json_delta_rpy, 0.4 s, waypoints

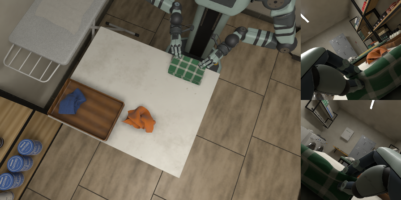R 334 -73 62, 60 42 -68, 72 7 69, 1, tips 11 29 105, 22 42 106, 6 43 105, -8 35 48. L 336 57 63, 61 -43 -67, -72 5 -69, 0, tips 13 -30 106, 23 -42 106, 8 -43 107, -8 -35 48. Base. Camera 867 10 1065, -24 -12 -96, -41 91 -1

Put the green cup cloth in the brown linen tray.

{"right": {"position": {"x": 53.2, "y": -4.8, "z": 57.3}, "rotation": {"roll": -0.8, "pitch": 5.3, "yaw": 0.5}, "grip": 0.00, "thumb": {"thumb_x": 3.3, "thumb_y": 23.0, "thumb_z": -8.8}, "index": {"index_x": -4.6, "index_y": -11.0, "index_z": -4.6}, "middle": {"middle_x": -0.9, "middle_y": -7.9, "middle_z": -4.0}, "ring": {"ring_x": 0.0, "ring_y": 0.8, "ring_z": -0.5}}, "left": {"position": {"x": 52.7, "y": -4.5, "z": 57.0}, "rotation": {"roll": 0.5, "pitch": 5.4, "yaw": -0.5}, "thumb": {"thumb_x": 1.3, "thumb_y": -23.1, "thumb_z": -8.9}, "index": {"index_x": -5.9, "index_y": 11.1, "index_z": -4.9}, "middle": {"middle_x": -2.9, "middle_y": 10.9, "middle_z": -6.0}, "ring": {"ring_x": 0.0, "ring_y": -0.2, "ring_z": -0.1}}, "base": {"forward": 0.1, "left": 0.0, "turn_left": 0.0}}
